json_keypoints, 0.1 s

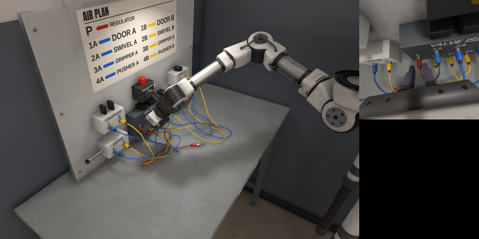R 880 184 945, 58 6 -81, 10 -99 0, 22. Base. Camera 288 804 1576, 47 -67 -57, -82 -57 0
{"arm": {"points": [810.6, 176.5, 1042.6, 878.1, 204.6, 945.2, 882.2, 163.3, 945.0]}, "base": [0.0, 0.0, 0.000]}

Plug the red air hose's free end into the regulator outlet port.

{"arm": {"points": [793.8, 162.0, 1062.5, 852.2, 205.2, 964.4, 866.3, 163.0, 964.3]}, "base": [0.1, 0.0, 0.000]}
